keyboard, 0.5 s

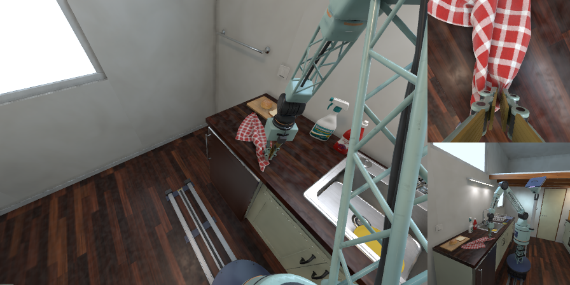R 308 704 528, 1 100 0, 100 -1 -3, 8. Base. Head 19 48. Camera 907, 0 75 66, 100 0 0

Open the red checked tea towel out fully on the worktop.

> a5 x3
